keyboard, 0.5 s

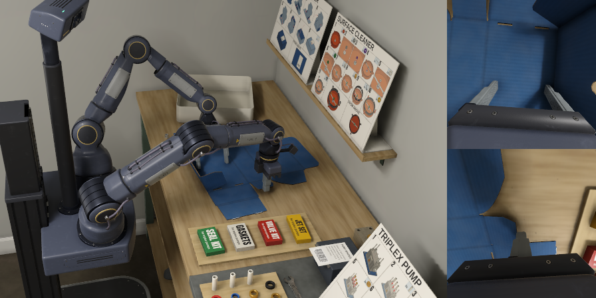R 191 1210 1628, 1 100 -1, 36 -1 -93, 0. L 3 1225 1793, 13 94 -32, -93 0 -37, 100. Base. Camera 2102, 2 54 84, 100 -4 0

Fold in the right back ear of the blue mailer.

R> a10 r31 w24
